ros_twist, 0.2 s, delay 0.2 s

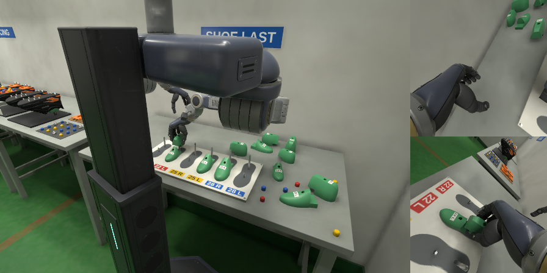R 280 254 69, 0 0 -100, -30 95 0, 31, tips 15 23 124, 21 68 126, 4 69 126, -13 66 121, -28 65 109. L 423 378 157, 0 0 -100, -94 34 0, 64, tips 15 -8 124, 21 -87 126, 4 -86 125, -12 -87 122, -28 -89 109. Base. Camera -311 -438 545, 67 59 -45, 66 -75 0

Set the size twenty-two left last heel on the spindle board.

right_twist: {linear: {x: 0.001, y: 0.002, z: -0.028}, angular: {x: 0.00, y: 0.00, z: 0.00}}
right_gripper: {position: 0.015}
right_thumb: {thumb_x: 0.000, thumb_y: 0.000, thumb_z: 0.000}
right_index: {index_x: 0.000, index_y: 0.000, index_z: 0.000}
right_middle: {middle_x: 0.000, middle_y: 0.000, middle_z: 0.000}
right_ring: {ring_x: 0.000, ring_y: 0.000, ring_z: 0.000}
right_little: {little_x: 0.000, little_y: 0.000, little_z: 0.000}
left_twist: {linear: {x: 0.000, y: 0.000, z: 0.000}, angular: {x: 0.00, y: 0.00, z: 0.00}}
left_gripper: {position: 0.064}
left_thumb: {thumb_x: 0.000, thumb_y: 0.000, thumb_z: 0.000}
left_index: {index_x: 0.000, index_y: 0.000, index_z: 0.000}
left_middle: {middle_x: 0.000, middle_y: 0.000, middle_z: 0.000}
left_ring: {ring_x: 0.000, ring_y: 0.000, ring_z: 0.000}
left_little: {little_x: 0.000, little_y: 0.000, little_z: 0.000}
cmd_vel: {linear: {x: 0.000, y: 0.000}, angular: {z: 0.00}}
